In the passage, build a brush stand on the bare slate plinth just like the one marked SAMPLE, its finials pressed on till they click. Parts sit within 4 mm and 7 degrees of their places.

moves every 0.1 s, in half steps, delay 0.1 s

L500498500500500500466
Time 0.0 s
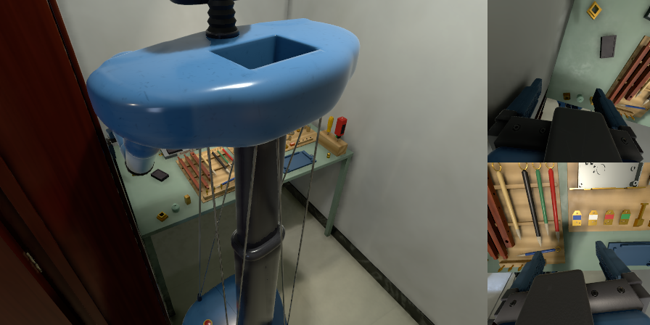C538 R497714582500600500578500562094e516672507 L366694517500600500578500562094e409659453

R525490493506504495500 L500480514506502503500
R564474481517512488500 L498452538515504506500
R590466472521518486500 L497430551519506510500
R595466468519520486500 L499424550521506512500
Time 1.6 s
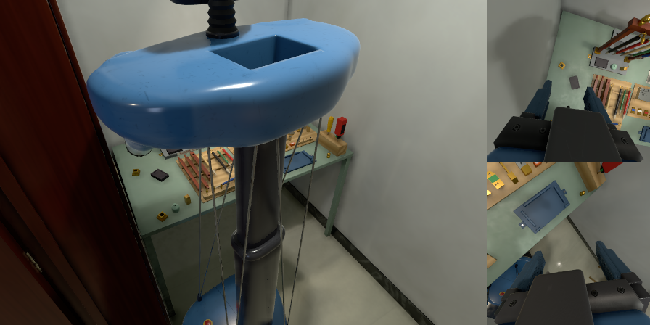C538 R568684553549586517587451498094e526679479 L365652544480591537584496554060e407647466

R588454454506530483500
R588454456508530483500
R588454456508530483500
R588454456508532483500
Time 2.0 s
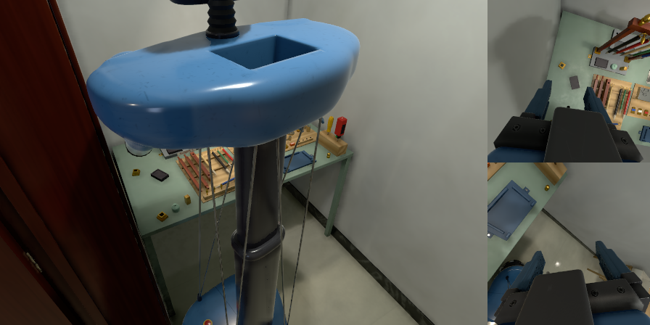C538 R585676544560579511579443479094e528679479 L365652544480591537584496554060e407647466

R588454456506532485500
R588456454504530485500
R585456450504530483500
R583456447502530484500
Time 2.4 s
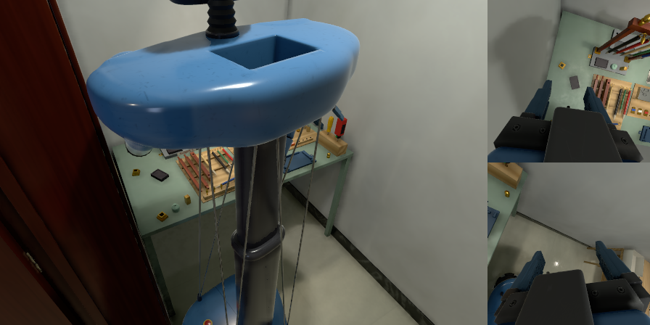C538 R606665533571571498563436456094e533678485 L365652544480591537584496554060e407647466

R580456443498530486500
R578458439497530488500
R557468454497522492500
R526484479498510496500
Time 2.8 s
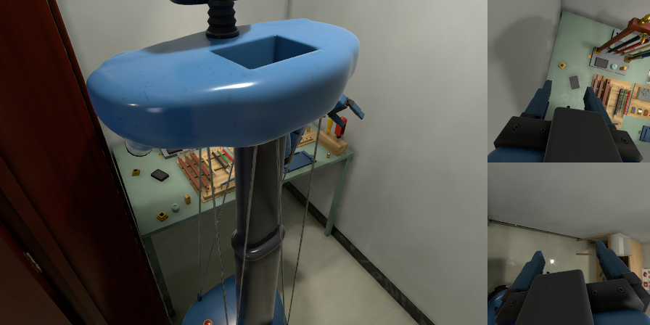C538 R622657521574565483548431446094e541676490 L366652544480591537584496554060e407647466

hold
hold
hold
hold
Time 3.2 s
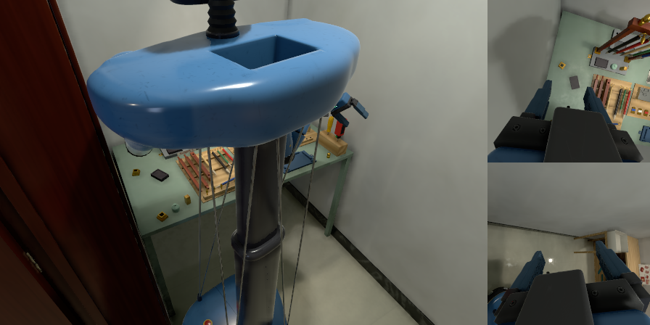C538 R622656521574564481547430446094e542676491 L365652544480591537584496554060e407647466

hold
B502498495
B506494488
B510490480
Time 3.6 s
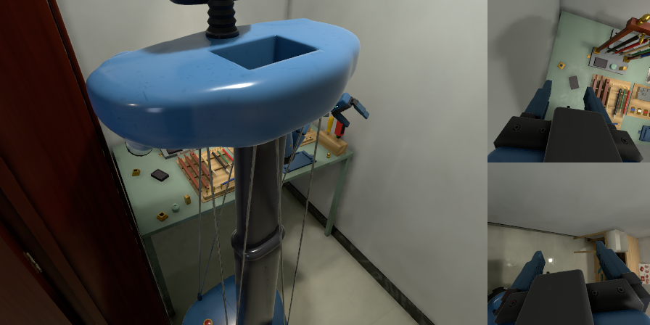C538 R623656520574564481546430445094e542676491 L367652546481591537584496553060e408647467

B514486472
B517482464
B520478457
B523475450
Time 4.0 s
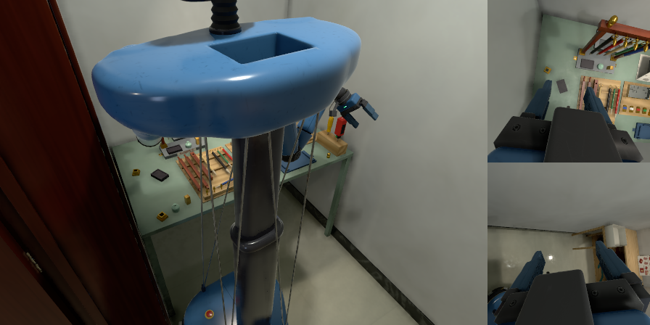C538 R635656516572564472540430441094e552676496 L383652571485591539590496544060e415647489

B525473445
B527470440
B529467435
B531465431
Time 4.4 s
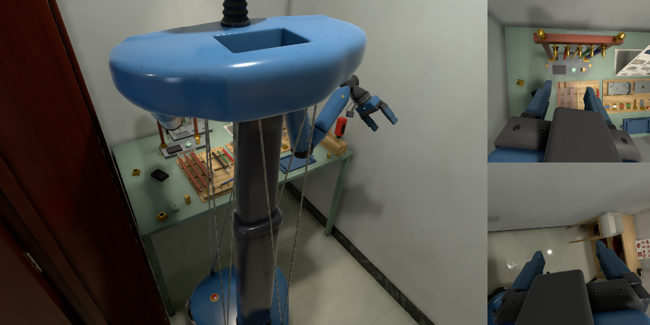C538 R653656506565564460528430434094e568676502 L416652606492591541596496526060e432647520

B533463427
B534462425
B534462424
B534462424
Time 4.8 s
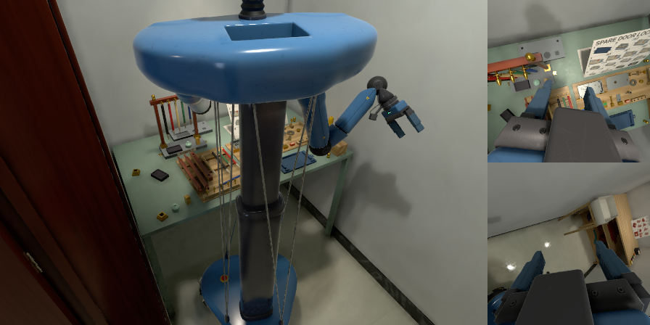C538 R673656490554564446512430430094e589676505 L465652642502591542600496504060e461647554

B534461425
B533462426
B532463427
B531465431
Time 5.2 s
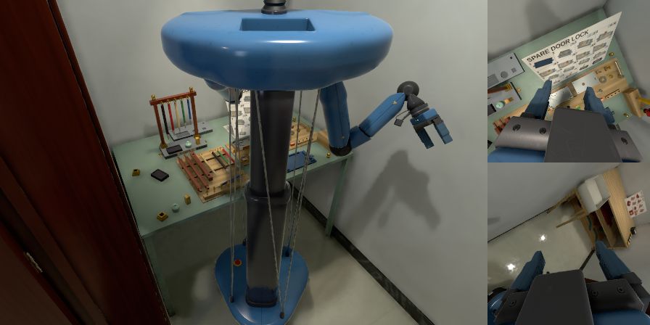C538 R689656469540564435496430429094e610676503 L521652665511591540598496481060e497647580

B530467435
L498498496502500500500 B528470439
B525473445
B522476451
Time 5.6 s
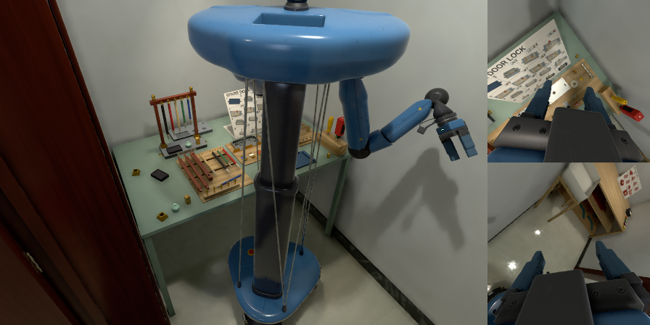C538 R699656450527564428483430431094e627676499 L570652674519591538593497463060e530647594

L496496496 B520479457
B517483464
B513486472
R496498500 B509490480
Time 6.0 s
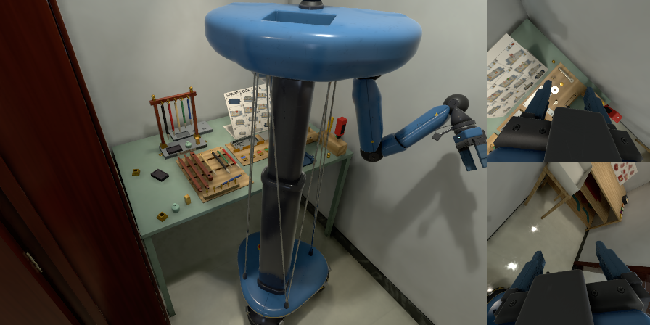C538 R702656437519564426475430433094e637676494 L600652674523591536588497452060e551647600

B506494488
hold
hold
hold
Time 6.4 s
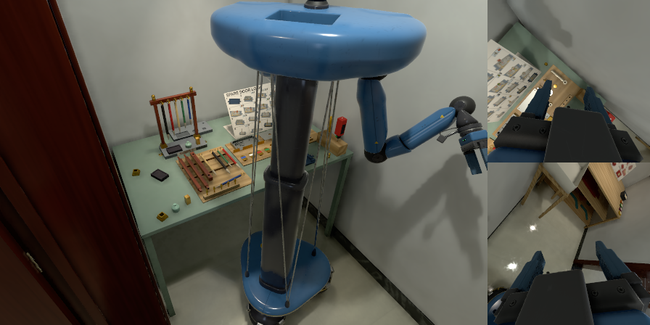C538 R702656435517564425473430434094e638676493 L605652674524591535587497450060e555647601

hold
hold
hold
hold
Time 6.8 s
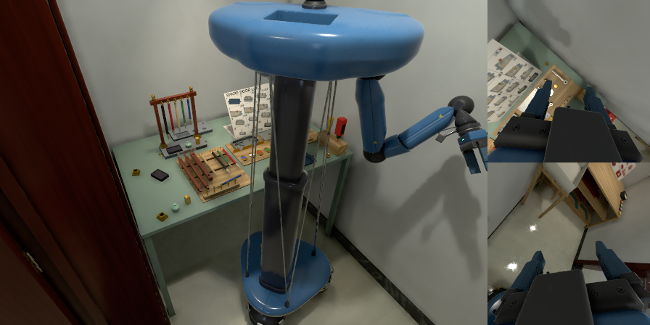C538 R702656435517564425473430434094e638676493 L605652674524591535587496450060e555647601

hold
hold
hold
R498502500 L498502500
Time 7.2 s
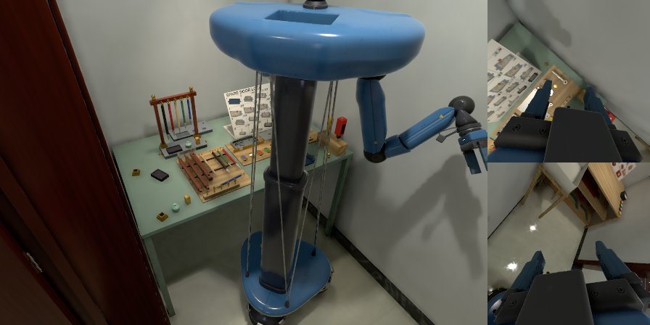C538 R702656435518564425473430434094e638676493 L605652674524591535587496450060e555647601

R500508500e500508500 L500508500e500508500
R502516500e502516500 L502516500e500516500
R502524500e502524500 L502524500e500524500
R500530500e502532500 L500530500e500532500
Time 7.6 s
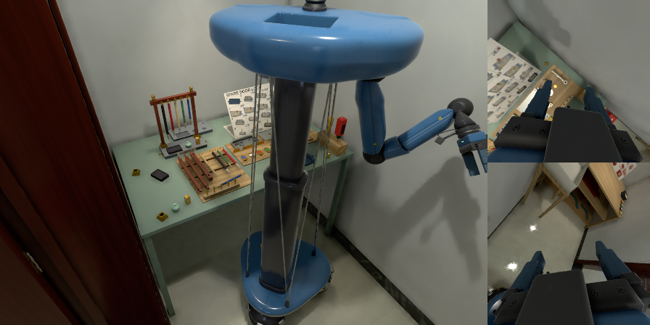C538 R702660435517564425473430434094e638679493 L605656674524591535587496450060e555651601

R498536500e500538500 L498536500e500538500
R498542500e496540500 L498542500e500542498
R500550500e492542503 L500550500e498544496
R500548500e494542501 L500548500e498544496
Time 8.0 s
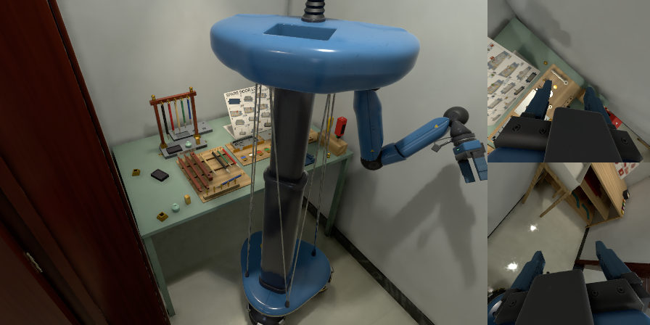C538 R702669435517564425473430434094e637688493 L605665674524591535587496450060e555660600

R500542500e500540500 L500540498e500542500
R500538498e502540500 L500538500e500540500
R500538498e502540500 L500538500e500540500
R500540500e500540500 L500540500e500540500
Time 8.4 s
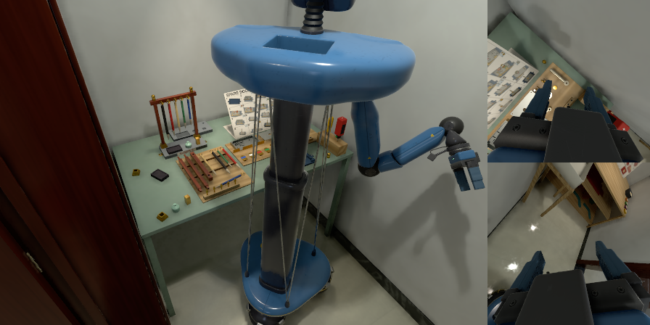C538 R702679435517564425473430434094e637697493 L605675674524591535587496450060e555669600

R500542500e498540500 L500540500e500540500
R500538500e500540500 L500540500e500540500
R498536500e502540500 L500538500e500540500
R500540500e500540500 L500538498e500540500
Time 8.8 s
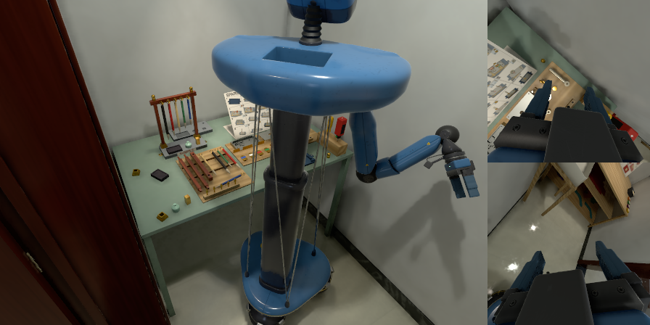C538 R702687435518564425473430434094e637706493 L605684674524591535587496450060e555678600

R500540500e500540500 L500538498e500540500
R500538500e502540500 L500538500e500540500
R500540500e500540500 L500540500e500540500
R500540500e500540500 L500540500e500540500
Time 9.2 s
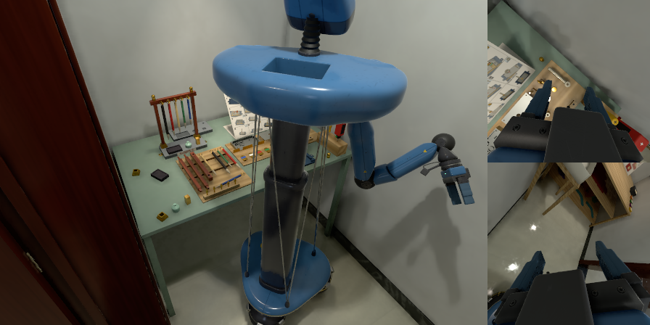C538 R702695435517564425473430434094e637713493 L605691674524591535587496450060e555685600

R498538500e500540500 L500538500e500540500
R498540500e500540500 L498540500e500540500
R500540498e500540500 L498540500e500540500
R500540498e500540500 L500540500e500540500
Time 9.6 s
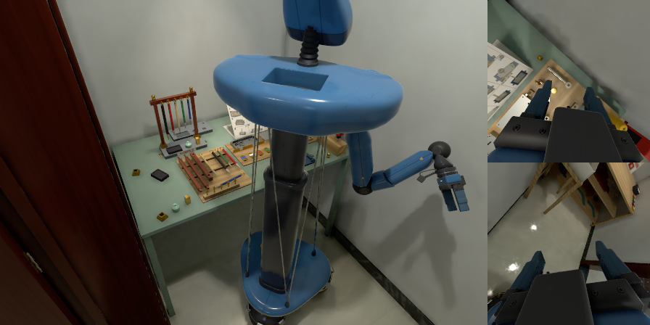C538 R702706435517564425473430434094e637724493 L605702674524591535587496450060e555696600

R500538500e502540500 L500536500e500540500
R500538500e502540500 L500538500e500540500
R500538500e502540500 L500540500e500540500
R500542500e498540500 L500542500e500542500
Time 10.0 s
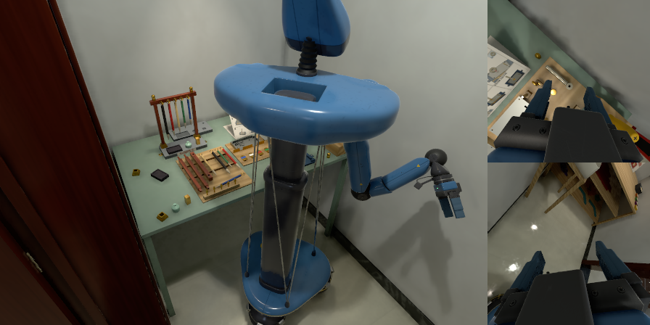C538 R702713435517564425473430434094e637731493 L605709674524591535587496450060e555703600

R500540500e500540500 L500540498e500540500
R500538500e500540500 L500538498e500540500
R500538500e502540500 L500538500e500540500
R500540500e500540500 L500540500e500540500
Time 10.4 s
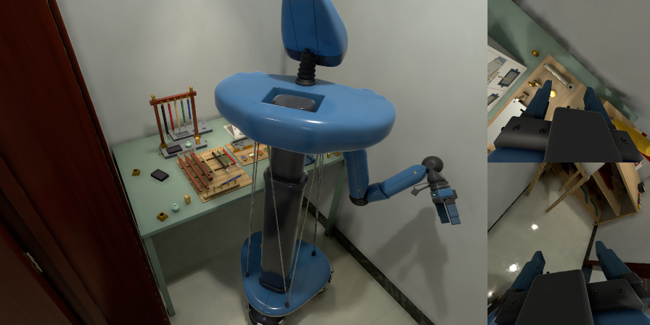C538 R702723435518564425473430434094e637742493 L605719674524591535587496450060e555714600

R500540500e500540500 L500540500e500540500
R500538500e500540500 L500538500e500540500
R498532500e504538500 L500532500e502536502
R498524500e510536497 L498524500e502532504
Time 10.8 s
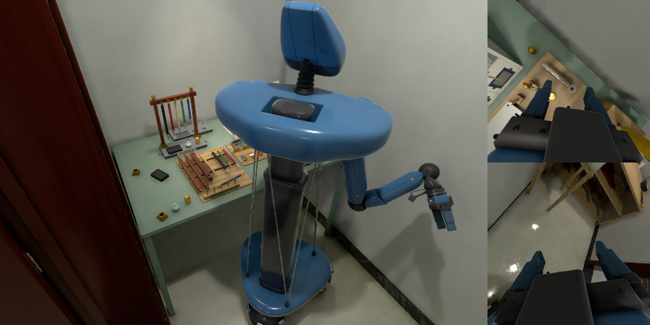C538 R702732435517564425473430434094e637751493 L605728674524591535587496450060e555722601

R500518498e508526497 L498516500e502524504
R500510498 L500510500
hold
hold
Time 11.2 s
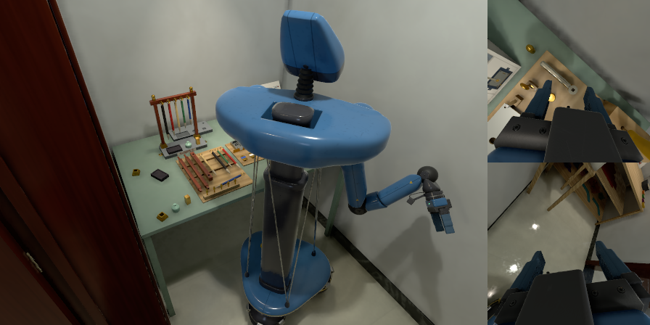C538 R702734435518564425473430434094e638754493 L605730674524591535587496450060e555725601

hold
hold
L473472525506498501500
L447444552512498503500
L434432558516498502500
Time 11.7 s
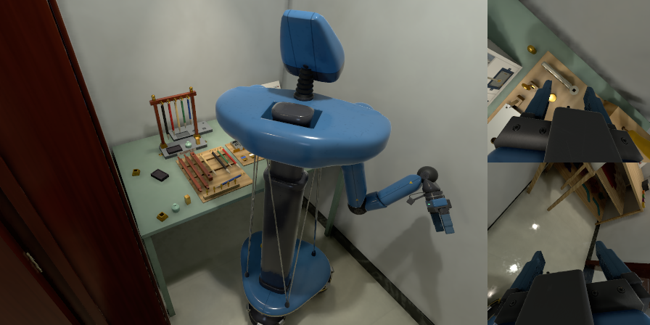C538 R702734435517564425474430434094e638754493 L601726678523589538587499451060e554723604

L429434552516498502500
R500500500 L428432544518498502500
L428432538520498502500
L423434533521498504500
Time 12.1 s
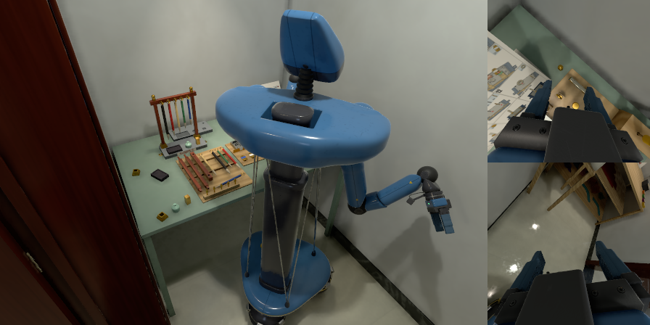C538 R702734435517564425473430434094e638754493 L586711689521584550588506453060e548719611

L419434529519498504500
L416436523519498504500
L416436519521498504500
L413438514521496506500
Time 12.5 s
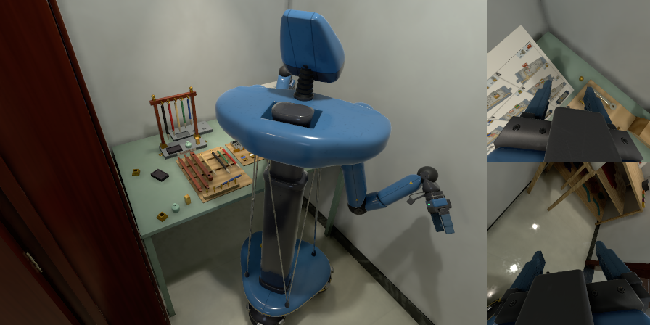C538 R702734435517564425473430434094e638754493 L567696695518576562588516455060e540717615

L411440510521496508500
L408444508521498510500
L406446504521498510500
L403448500519498512500
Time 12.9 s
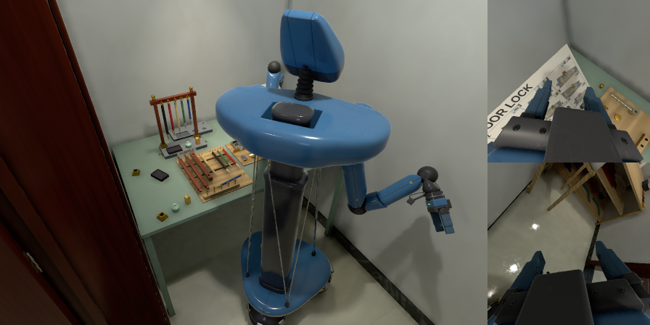C538 R702734435517564425473430434094e638754493 L547683697513566574587528460060e531716619

L403452498518498514500
L403456495516496516500
L401460493514496519500
L397466493512496521500
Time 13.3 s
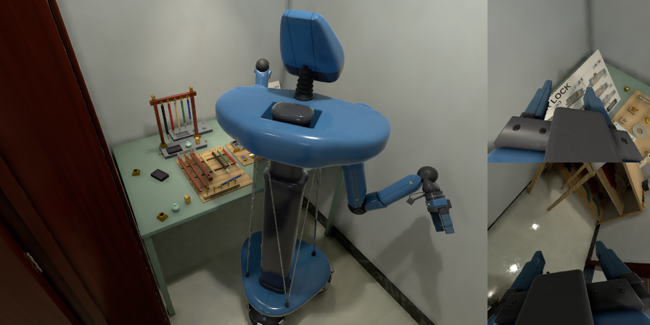C538 R702734435517564425473430434094e638754493 L526673696504556583584542467060e520715621

L395474495511496523500
L393482496507496523500
L393488498501496524500
L393498500497496525500
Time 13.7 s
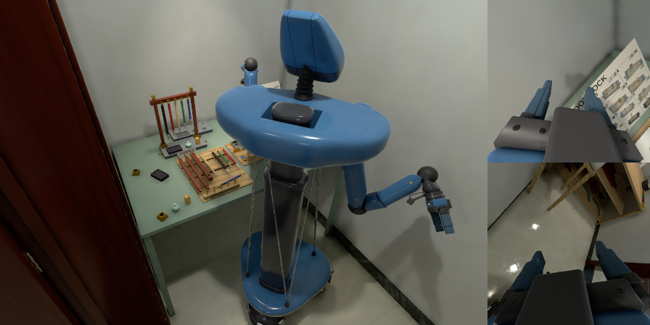C538 R702734435517564425473430434094e638754493 L502668695493551586576558472060e507714621

L394510502493496525500
L394520504486496522500
L396530505482496520500
L402542507478498519500
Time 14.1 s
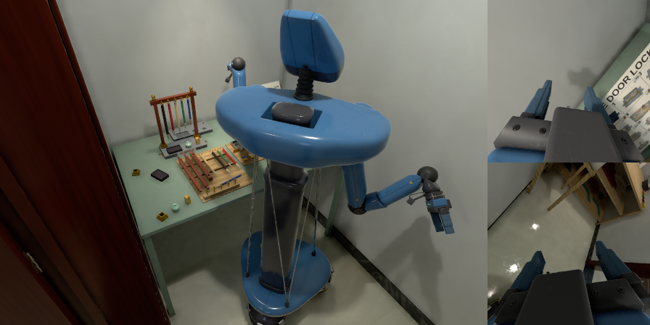C538 R702734435517564425473430434094e638754493 L479671696482555581566568468060e495712619

L408554508475500515500
L414564505473500511500
L420572503471502507500
L430580502468504503500
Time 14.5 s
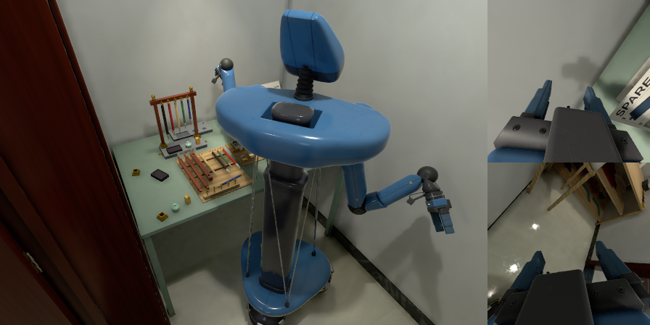C538 R702734435517564425473430434094e638754493 L459684697476568569558567454060e487711617

L439586499466504502500
L449590493466504500500
L459594490466506498500
L468596487465508496500
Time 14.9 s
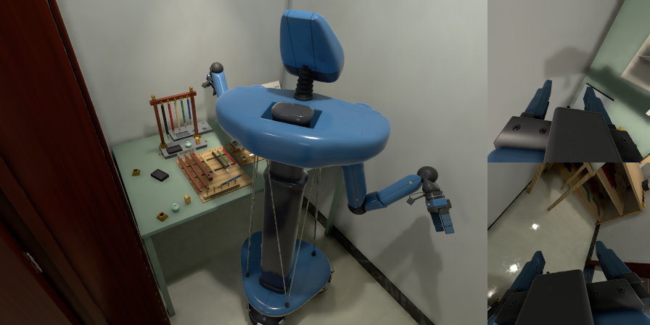C538 R702734435517564425473430434094e638754493 L446703697478584550556553436060e482710616

L480596482467508492500
L490598479467508490500
L497596476467510490500
L509594473466510488500
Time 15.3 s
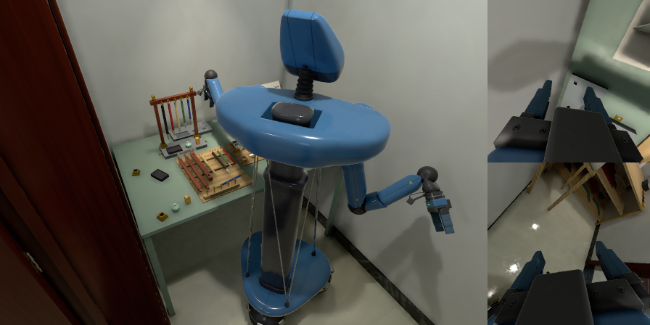C538 R702734435517564425473430434094e638754493 L442725693486595527554530421060e480710615

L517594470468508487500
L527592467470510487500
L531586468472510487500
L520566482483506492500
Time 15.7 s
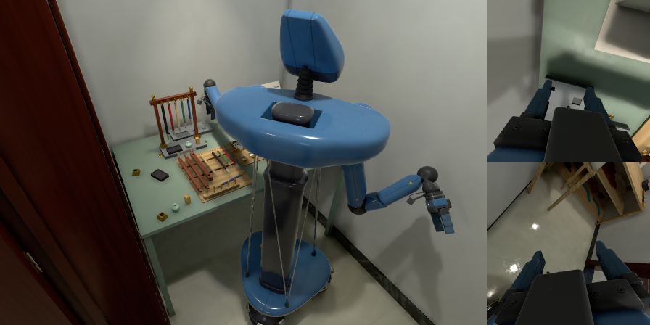C538 R702734435517564425473430434094e638754493 L446746686497600504549505413060e481711615

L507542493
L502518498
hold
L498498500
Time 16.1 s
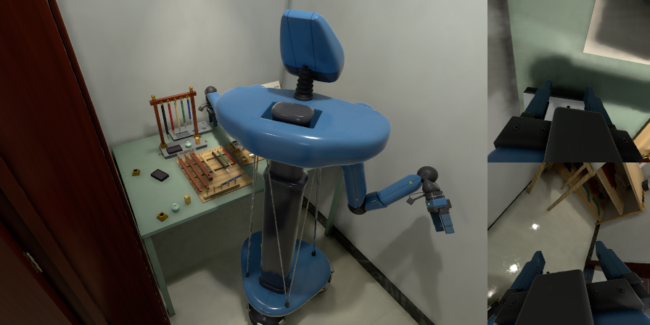C538 R702734435518564425473430434094e638754493 L448754684500600500548500412060e482713614

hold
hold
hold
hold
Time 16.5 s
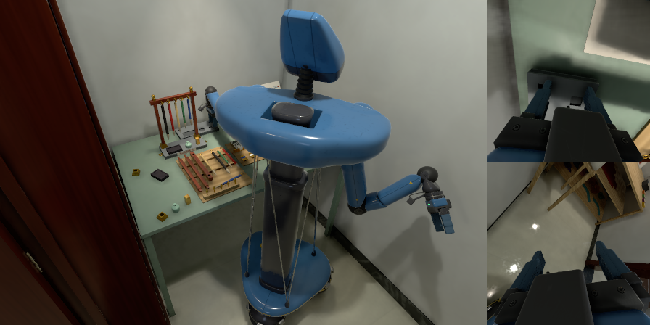C538 R702734435518564425473430434094e638754493 L448754684500600500548500412060e482713614

L523498508507498487500
L546496517512498477500
L555494520513500474500
L550494519514500476500
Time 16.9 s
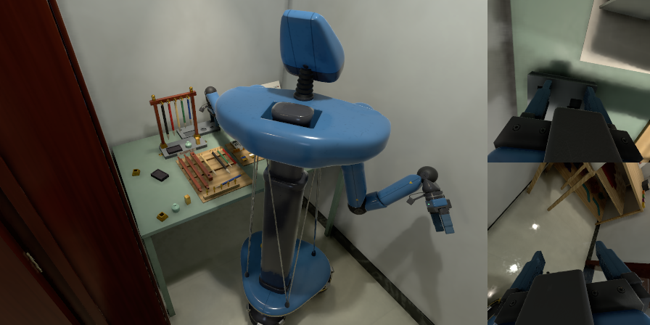C538 R702734435518564425473430434094e638754493 L454754687511599505548499412060e482714614

L531510511508500485500
L511524505503500494500
L502526500
L498520500
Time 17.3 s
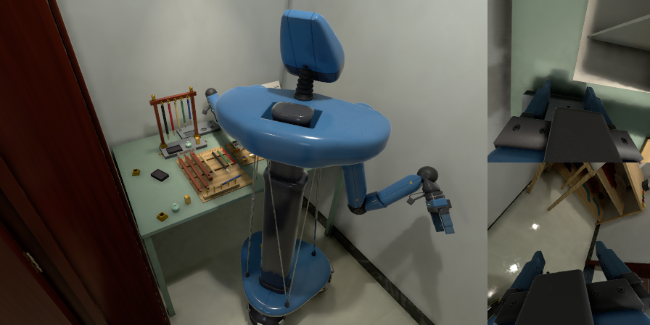C538 R702734435517564425473430434094e638754493 L460757689520597510548500412060e482716612

L498512500
hold
hold
hold
L496500496
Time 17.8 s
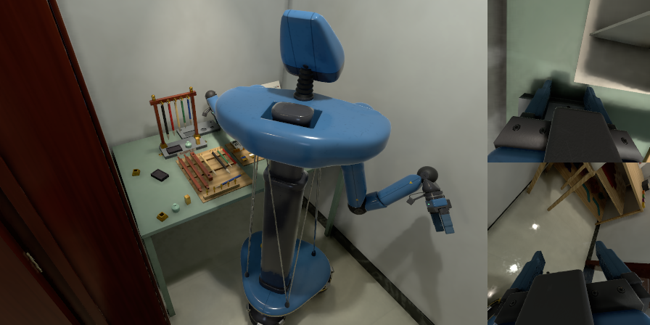C538 R702734435517564425473430434094e638754493 L460759689520597510548500412060e482716612

L487502491
L472504485497500506500
L459504476492500515500
L442504468490500519500
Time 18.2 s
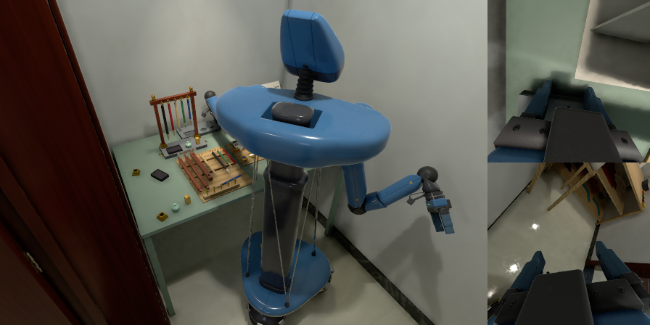C538 R702734435517564425473430434094e638754493 L458759688517598509548500412060e482716612

L432504465490500519500
L428506464490500519500
L427506462488498519500
L427504462488498521500
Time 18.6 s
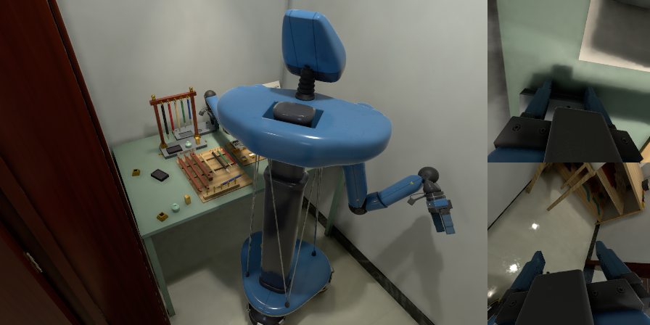C538 R703735435517564425473430434094e638754493 L448760682504600502546500411060e480716611

L432500463488498521500
L498500498500500500500
hold
L498500498
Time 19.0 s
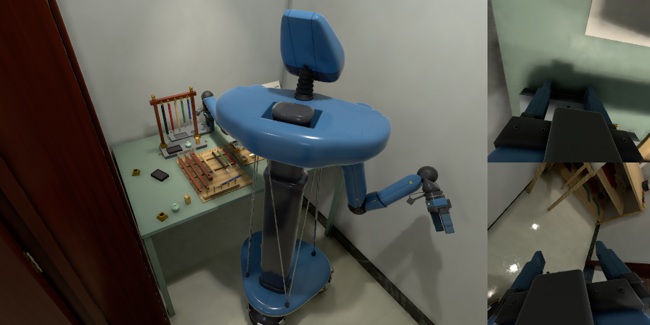C538 R702734435518564425474430434094e638754493 L443760680501600500546500411060e479716611

hold
hold
L489500493498498504500
L483500490497498506500
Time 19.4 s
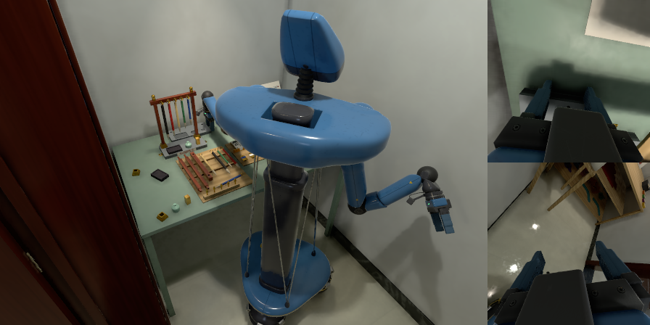C538 R702734435518564425474430434094e638754493 L443760680500600500546500411060e480716611

L472500485495498509500
L464500480495498513500
L457498477493498513500
L459500478493498513500
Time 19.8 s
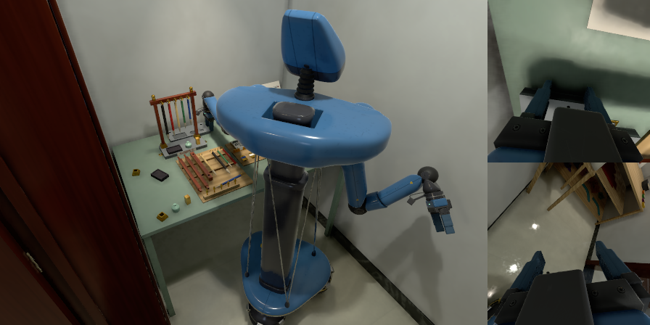C538 R702734435517564425474430434094e638754493 L439760678494600497547500411060e479717610

L462500480493498513500
L464498482493498513500
L464498482493496513500
L464498480492496515500
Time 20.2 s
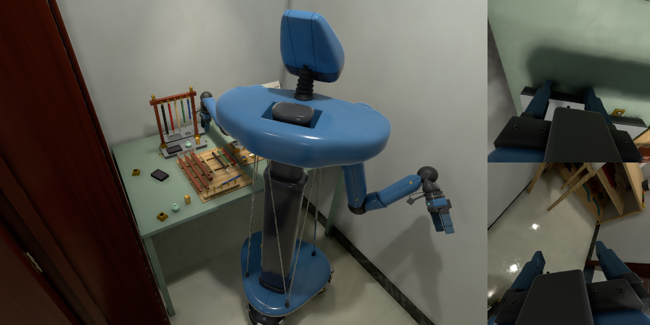C538 R702734435517564425474430434094e638754493 L432760674486599493547500412060e479716610

L461498478492498515500
L462498480493498513500
L457498477494498515500
L453498473492498515500
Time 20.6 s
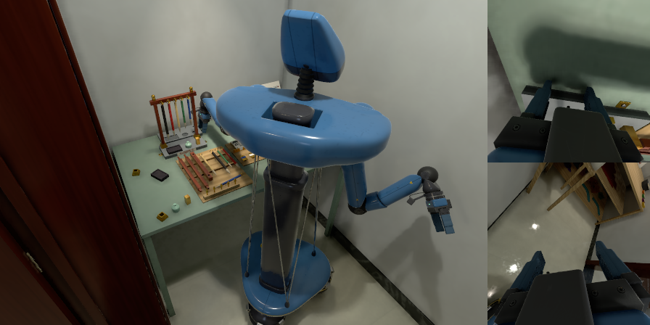C538 R702734435517564425473430434094e638754493 L428759672477597488547500411060e479717610

L451500473492498515500
L451500473492496515500
L451500473492496517500
L453498475492496517500
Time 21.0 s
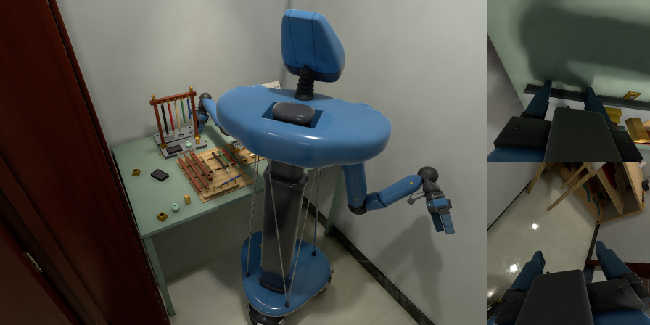C538 R702734435517564425474430434094e638754493 L421759669469594483546500411060e478716609

L455500473492496515500
L455498475494496515500
L453500473492496515500
L453502471492496515500
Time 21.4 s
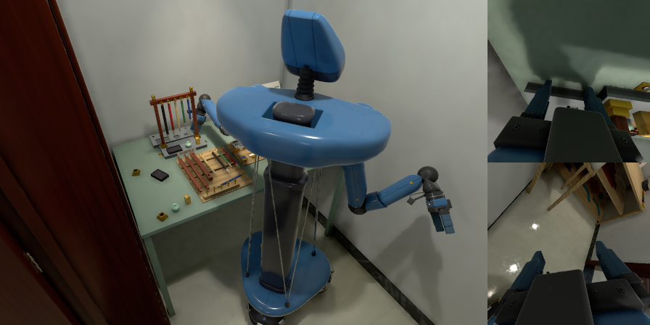C538 R703734435517564425474430434094e638754493 L415759666461590480546500411060e478717609

L453500473492496517500
L453500473492496517500
L453500473492496517500
L453500471492496517500
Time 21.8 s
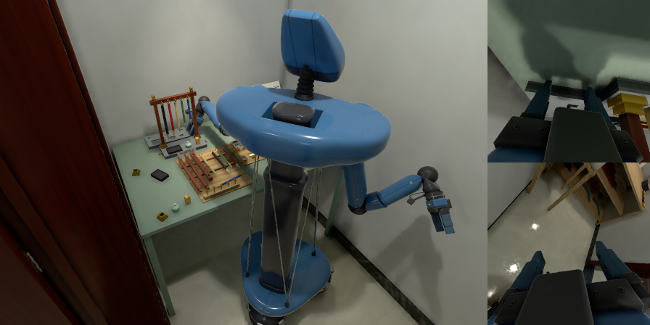C538 R702734435517564425474430434094e638754493 L408759662451583475546500411060e477717609

L453500471490496517500
L453500471490496517500
L453500471492496517500
L453500471492496517500
